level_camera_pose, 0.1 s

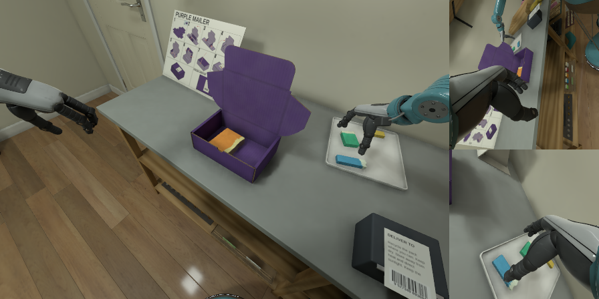R 379 383 389, -1 100 -1, -4 1 100, 96, tips 15 -10 123, 22 105 125, 4 104 126. L -329 265 294, -3 97 23, -99 0 -14, 50, tips 15 -15 124, 21 -79 126, 4 -80 125. Base. Head 0 49. Camera 1275, 0 75 66, 100 0 0
R595596347499600499496501600096t500500500i500500500m500500500 L418566324497597523401500486050t500500500i500500500m500500500 B500500500 E500500

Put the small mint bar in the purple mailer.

R604599357500600500510500600096i500499500 L418566323497597523401500486050i500501500
